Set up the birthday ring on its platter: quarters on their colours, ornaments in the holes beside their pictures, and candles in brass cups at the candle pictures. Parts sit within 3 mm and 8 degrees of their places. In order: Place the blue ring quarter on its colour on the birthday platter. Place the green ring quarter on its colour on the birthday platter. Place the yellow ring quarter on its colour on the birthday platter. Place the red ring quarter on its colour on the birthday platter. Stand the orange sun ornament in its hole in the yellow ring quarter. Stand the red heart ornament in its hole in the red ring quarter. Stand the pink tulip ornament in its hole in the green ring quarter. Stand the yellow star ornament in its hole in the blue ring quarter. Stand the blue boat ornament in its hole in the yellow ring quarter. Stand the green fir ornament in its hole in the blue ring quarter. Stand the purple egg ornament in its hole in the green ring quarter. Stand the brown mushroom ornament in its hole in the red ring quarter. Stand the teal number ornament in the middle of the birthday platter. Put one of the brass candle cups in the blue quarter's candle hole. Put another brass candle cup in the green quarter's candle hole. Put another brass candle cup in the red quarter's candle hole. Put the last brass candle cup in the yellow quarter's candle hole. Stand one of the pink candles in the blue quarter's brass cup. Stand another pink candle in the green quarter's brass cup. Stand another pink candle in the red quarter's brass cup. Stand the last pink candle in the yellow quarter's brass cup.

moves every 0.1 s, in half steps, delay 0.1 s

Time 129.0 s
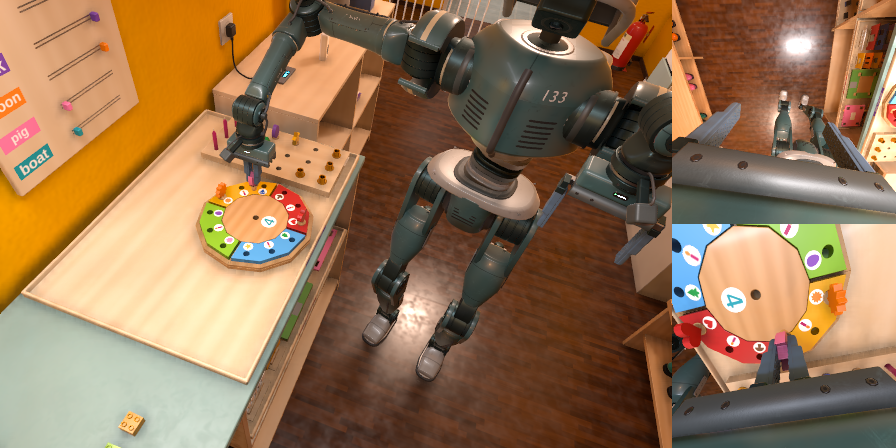C548 R468700457500600500406500533011e497614519 L612621357499600500416500554110e685586349

R466498402e462494403
R466496402e470492400
R464494402e480496400
R467498405e487504402
R475512426e492512415
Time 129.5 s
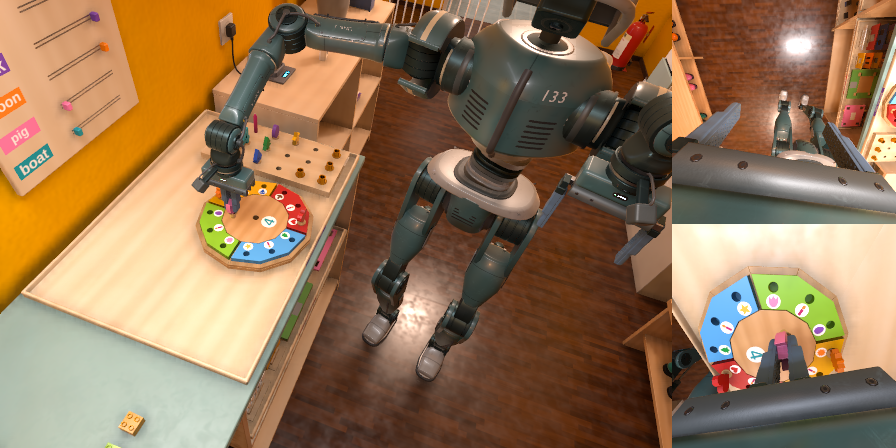C548 R459699431500600500406500533011e488613492 L612621357499600500416500554110e685586349

R482524451e500512442
R492518477
hold
R498500501
hold
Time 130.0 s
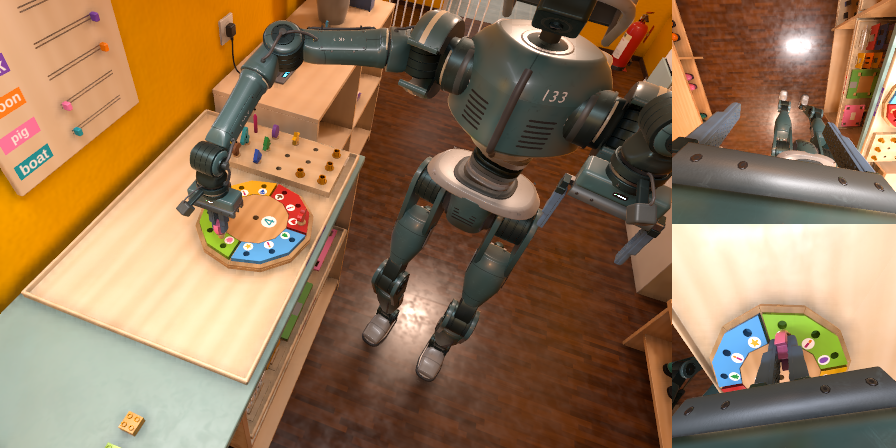C548 R455702419500600500406500533011e488615478 L612621357499600500416500554110e685586349

R500500500
R502502499
R501514498
R503528495
R503532495
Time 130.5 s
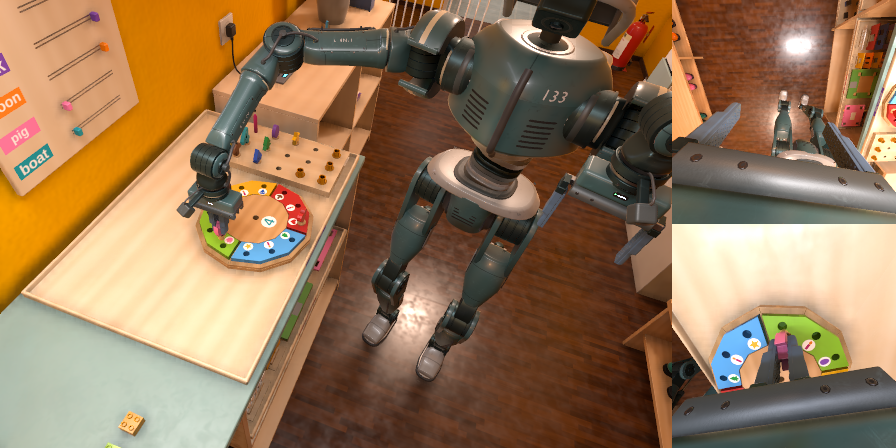C548 R455704418500600500406500534011e488616477 L612621357499600500416500554110e685586349

R501528498
R500524500
R500524500
R500524500
R500522500
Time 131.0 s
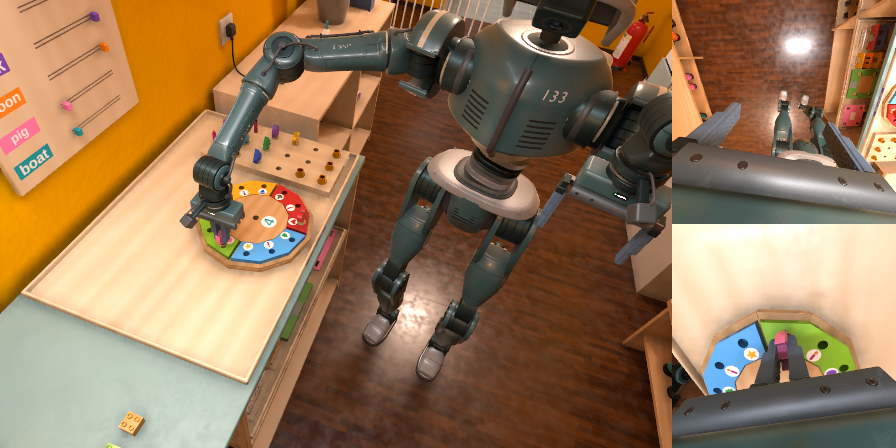C548 R455711418500600500406500534011e488619474 L612621357499600500416500554110e685586349

R501514502
hold
hold
R500502500500498500511
hold
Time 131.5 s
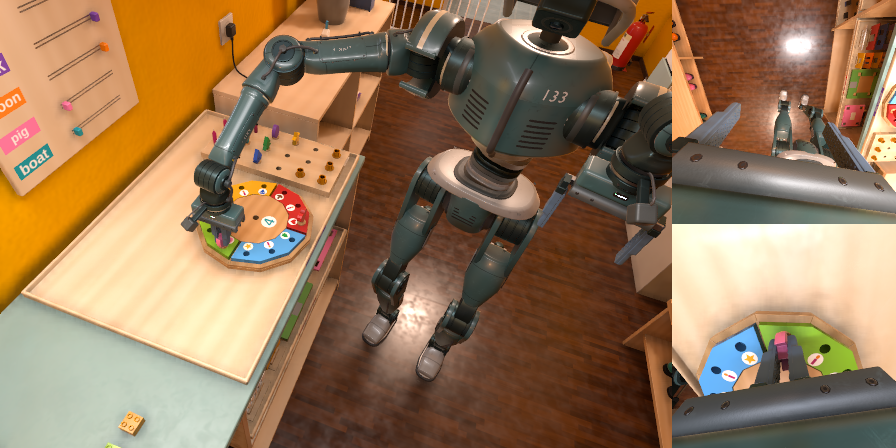C548 R455713418500600500406500533012e488621474 L612621357499600500416500554110e685586349

R500500500500500500500
hold
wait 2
R500472500
R501440502
R504416513
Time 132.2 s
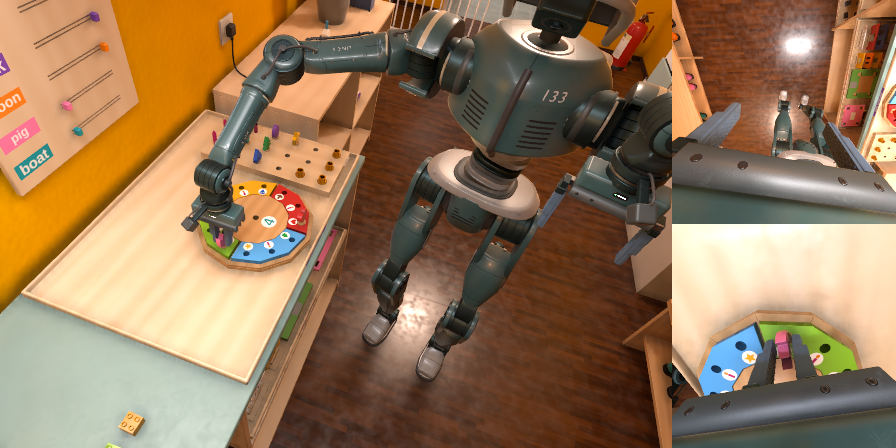C548 R455712418500600500406500533022e488620474 L612621357499600500416500554110e685586349

R510408528500500500510
R518424555
R527448580
R532478597
R535498600
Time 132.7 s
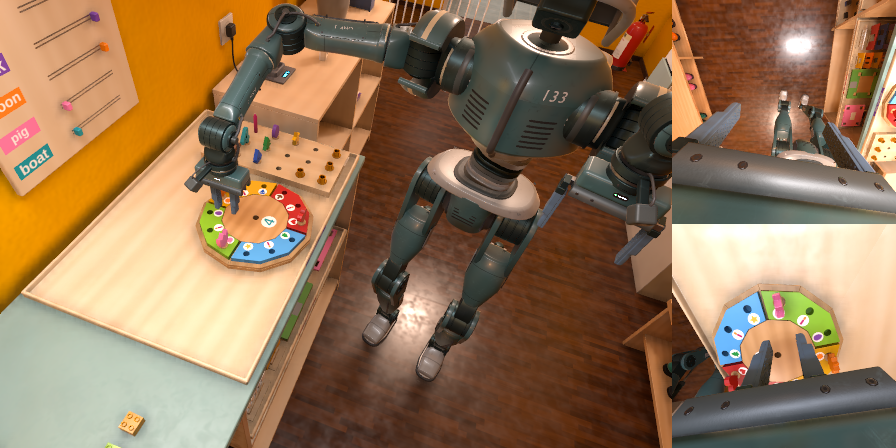C548 R459691429500600499406500533032e489611494 L612621357499600500416500554110e685586349

R535510602
R535510602
R536512604
R535512602e561518589
R535512602
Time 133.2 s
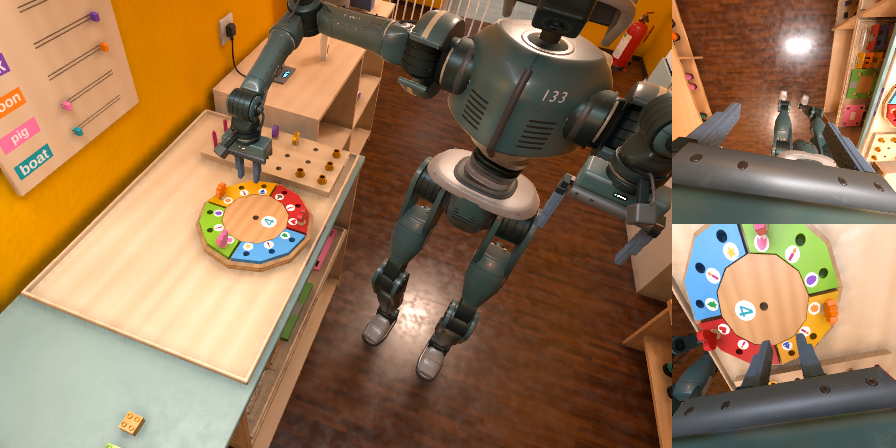C548 R469693457499600499406500533032e499614522 L612621357499600500416500554110e685586349

R535512602
R536512604
R535512602e581510566
R535512602501502498500e583506560
R535512602e586500553
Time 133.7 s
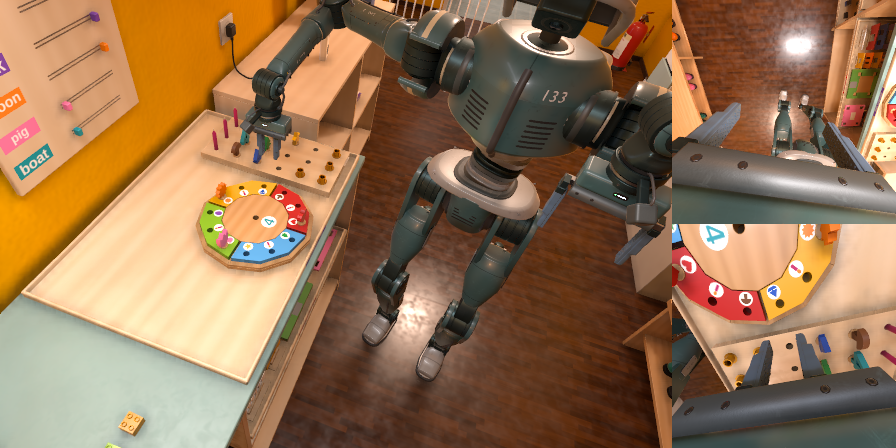C548 R478696485500600499406500533032e519617543 L612621357499600500416500554110e685586349

R535512602e585496544
R535510602e586490538
R535510600e583490530
R534512598e569472522
R529520587e543456511
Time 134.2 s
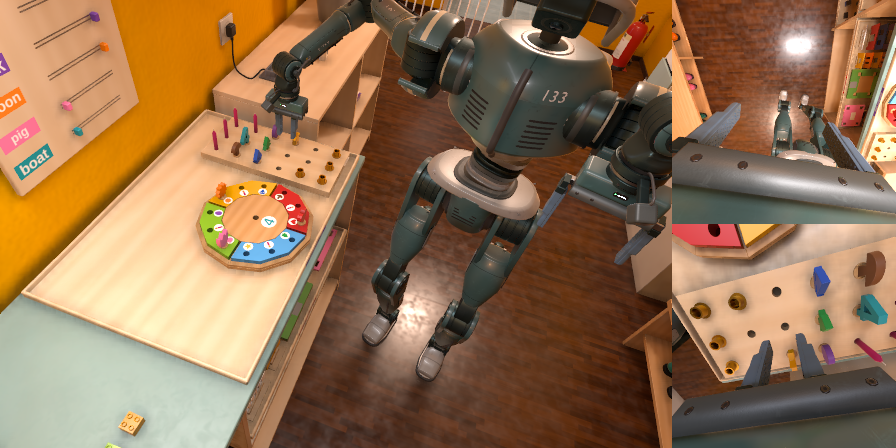C548 R488699513500600499406501534032e543616555 L612621357499600500416500554110e685586349

R522526571e513450503
R513542540e479462493
R506556515e459488489
R501562502e462514490
R500556500e473526493
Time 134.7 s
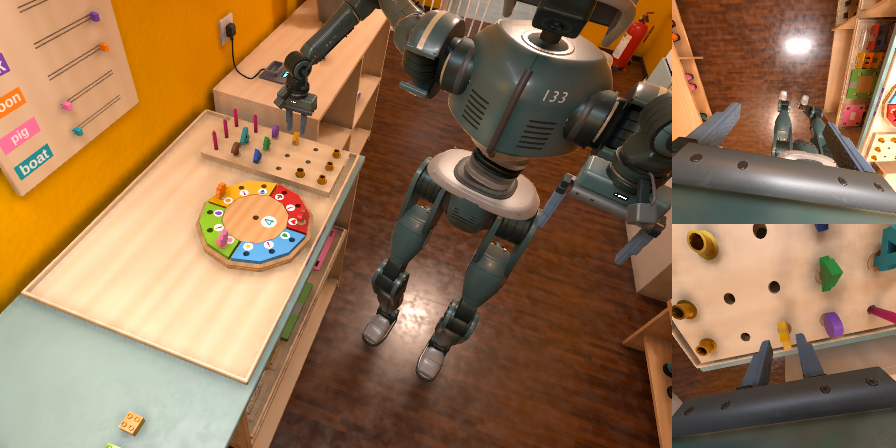C548 R493709528501600500406501534032e544607555 L612621357499600500416500554110e685586349

R500534500
hold
hold
hold
R500500500500500500468
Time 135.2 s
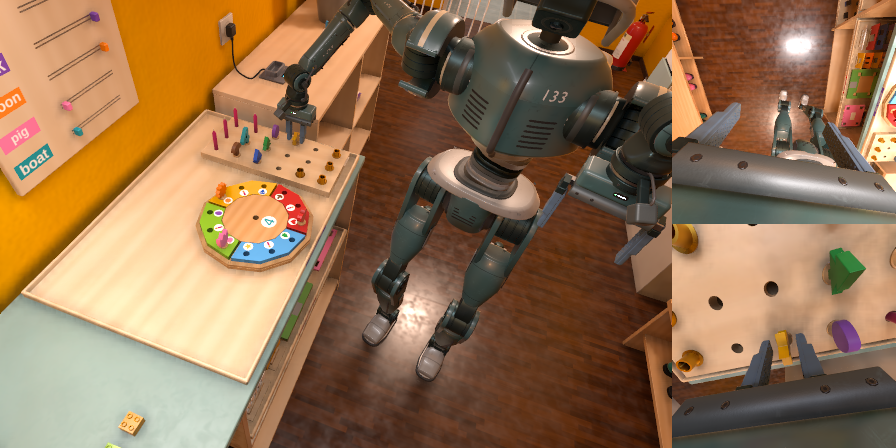C548 R493717528500600500406500534032e541610554 L612621357499600500416500554110e685586349

hold
hold
hold
hold
hold
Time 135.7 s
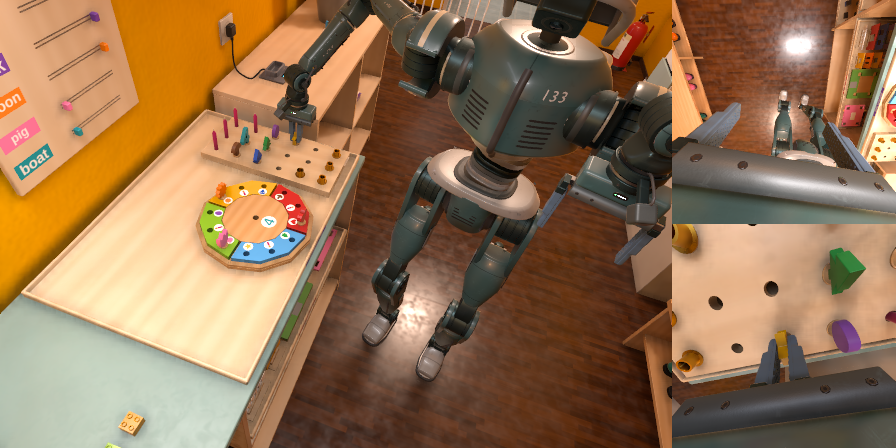C548 R493717528500600500406500534011e541610554 L612621357499600500416500554110e685586349

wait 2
R500472500
R499444496
R498430480e522472504
R492434459
R485456432
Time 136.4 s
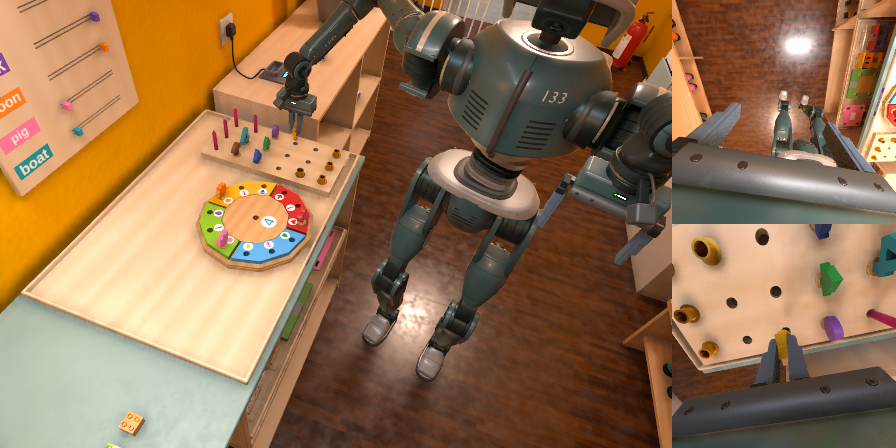C548 R492705525500600500406500534011e544606555 L612621357499600500416500554110e685586349

R481480410
R479494396e433520477
R480498391e427526471
R480498391e423520464
R480498391e420522454
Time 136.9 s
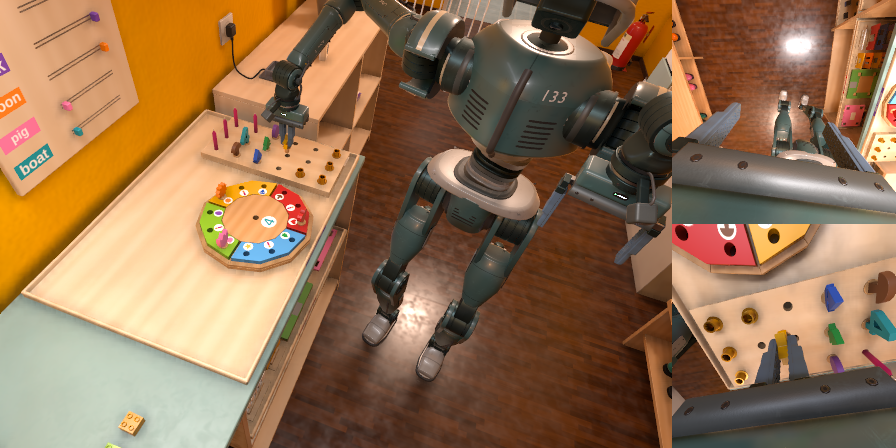C548 R487701499501600500406501534011e531607550 L612621357499600500416500554110e685586349

R478498392e421520448
R478498392498500501500e422518439
R478496392e425514432
R480498391
R480498391
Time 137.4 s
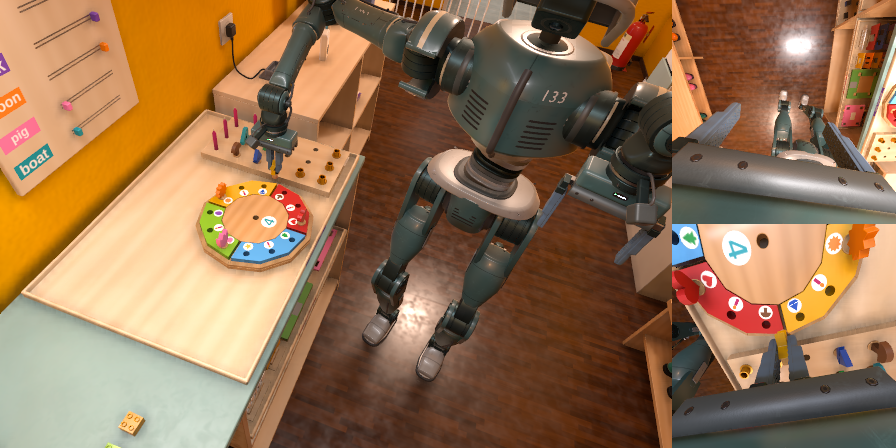C548 R482700470501600500406501534011e509612535 L612621357499600500416500554110e685586349

R480498391
R478496392
R480496391
R480498393e460502401
R480498393
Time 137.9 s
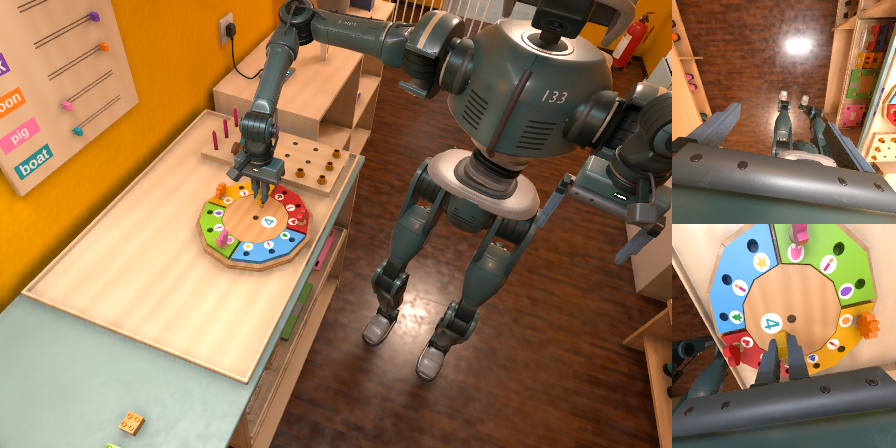C548 R476699440501600500406501534011e493615510 L612621357499600500416500554110e685586349

R478496392
R479500396
R483512418
R490522443
R494518473
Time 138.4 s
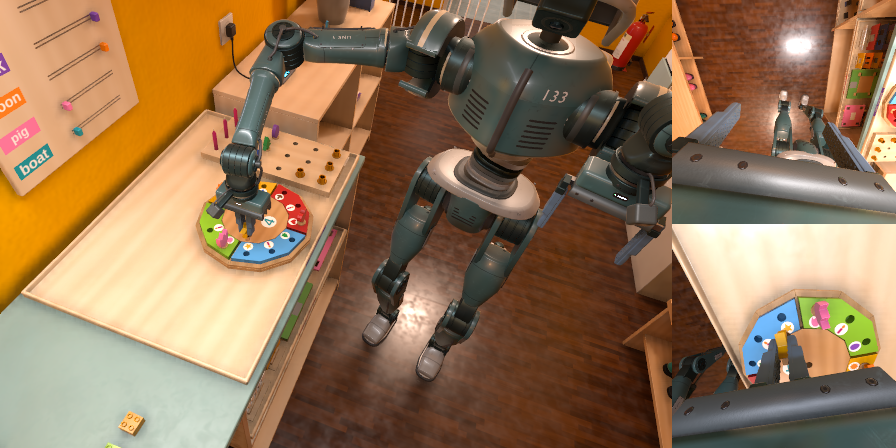C548 R471700415501600500406501534011e488617484 L612621357499600500416500554110e685586349

hold
hold
hold
R501516502501500502500
R499532504
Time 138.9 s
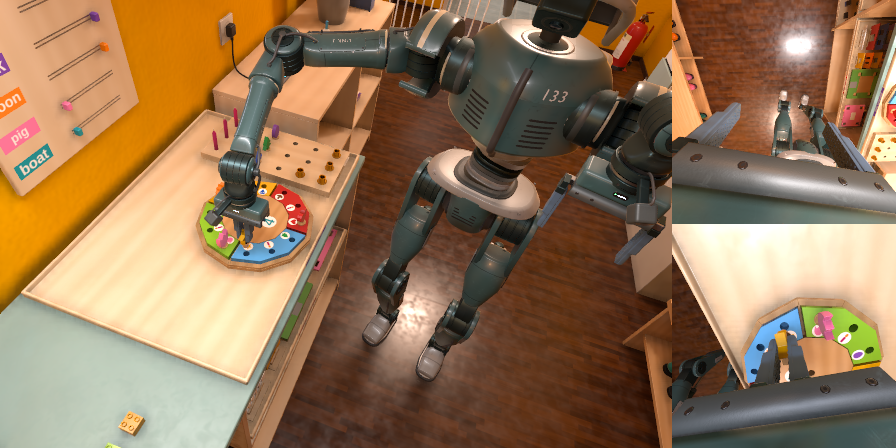C548 R470702412500600499406501534011e488618480 L612621357499600500416500554110e685586349

R499534504
R500526500500498500500
R500524500
R500524500e501504487
R500524500
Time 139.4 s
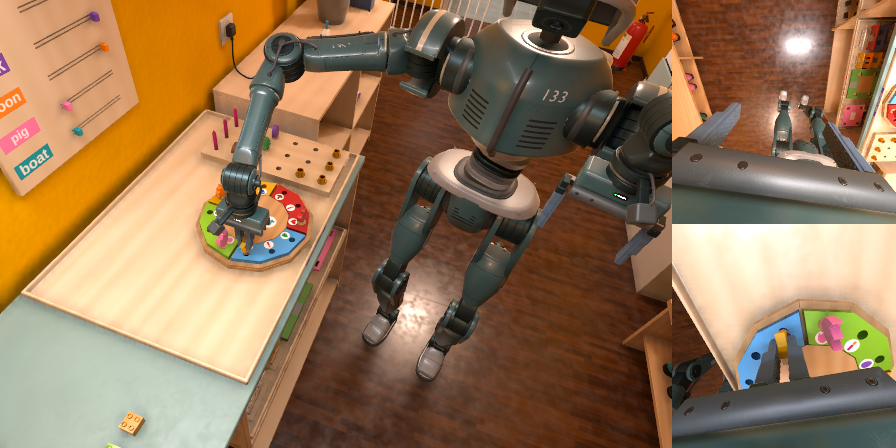C548 R470710413500600500406500533011e488621478 L612621357499600500416500554110e685586349

R500522500
R501514502
hold
hold
R500500500500500500511
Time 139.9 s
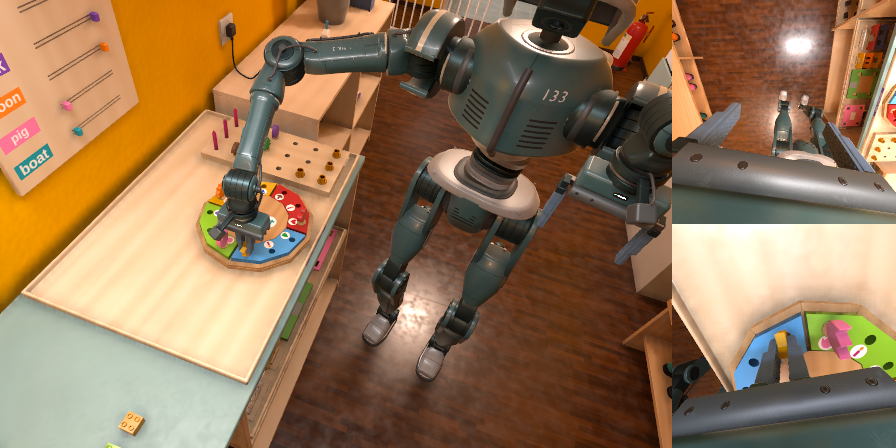C548 R470713413500600500406500533011e488622476 L612621357499600500416500554110e685586349

hold
hold
hold
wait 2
R500474500
R500444500
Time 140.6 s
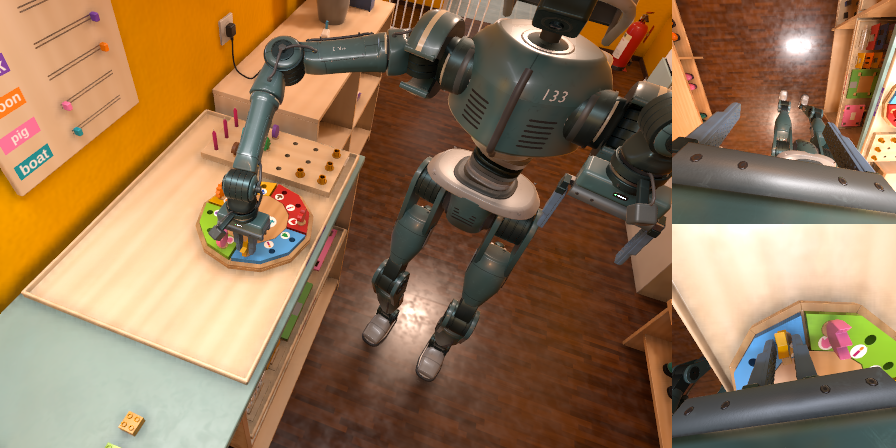C548 R470714413500600500406500533022e488623476 L612621357499600500416500554110e685586349

R498418507
R499406517
R498408536
R497420557500500500510
R495446578
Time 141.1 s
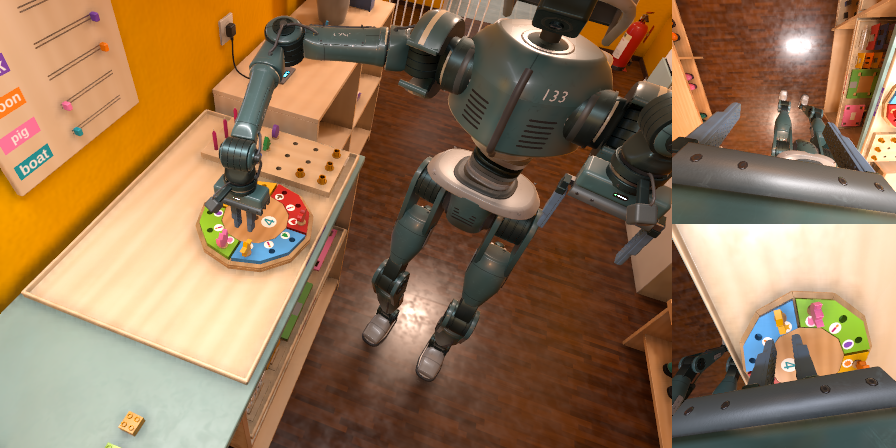C548 R470693417500600499406500533022e488615487 L612621357499600500416500554110e685586349

R493470593
R493494602
R494510604501502498500
R494518604
R495522601
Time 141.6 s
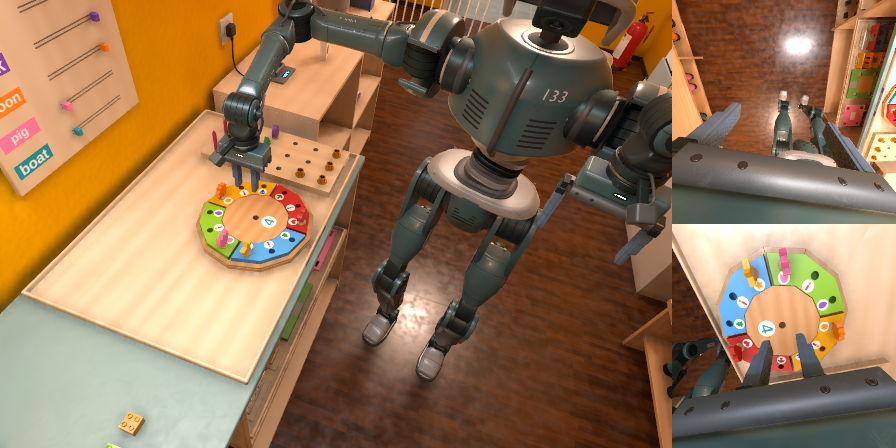C548 R469686442500600499406500533032e493613511 L612621357499600500416500554110e685586349

R495522601
R493522602e546504568
R493524602e549504563
R493522602e549502557
R495522601e548500551
